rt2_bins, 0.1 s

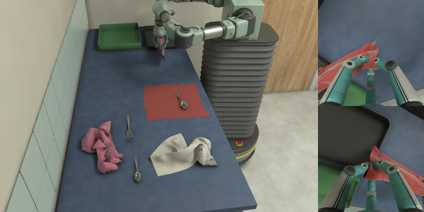R 500 -132 118, 1 0 -100, 1 100 0, 1, tips 0 -8 147, 10 3 147, -5 5 148. L 502 112 118, 0 0 -100, 1 100 0, 3, tips 0 5 146, 8 -7 147, -10 -7 147. Base. Camera 483 1686 874, 1 -80 -61, -100 -2 0

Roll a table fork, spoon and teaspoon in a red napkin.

0 128 128 128 128 128 128 157 128 128 128 128 128 128 128 128 128 128 128 128 128 128 128 164 128 128 128 128 128 128 128 128 128 128 128 127
